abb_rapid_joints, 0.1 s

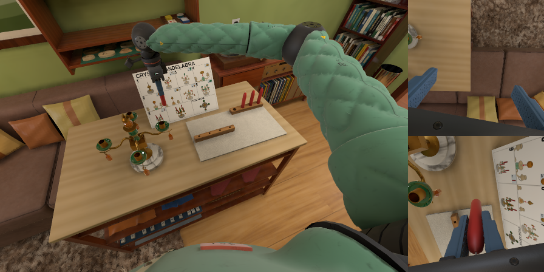R joints 90 19 -91 94 -89 91 -28, 765 37 275, -3 -1 -100, 97 22 -3, 19. L joints 21 110 -8 109 114 -96 16, 539 598 557, 0 0 -100, 0 100 0, 110. Torso joints 742. Base. Head -9 50. Camera 138 -64 700, 63 -8 -78, -16 -99 -3
T_ROB_R: MoveAbsJ [90.3,19.5,-91.4,93.9,-89.1,91.3,-28.3], vmax, fine, tool0;
T_ROB_R: g_MoveTo 18.8;
T_ROB_L: MoveAbsJ [20.5,109.8,-7.5,109.4,114.1,-95.7,16.1], vmax, fine, tool0;
T_ROB_L: g_MoveTo 110.0;
Set_torso [741.6];
Set_base [0.0,0.0,0.0];
Set_head [-9.3,50.1];

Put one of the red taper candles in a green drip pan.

T_ROB_R: MoveAbsJ [90.8,14.7,-90.7,91.8,-88.4,92.0,-25.9], vmax, fine, tool0;
T_ROB_R: g_MoveTo 0.1;
T_ROB_L: MoveAbsJ [21.2,109.8,-8.1,109.5,114.1,-95.7,16.1], vmax, fine, tool0;
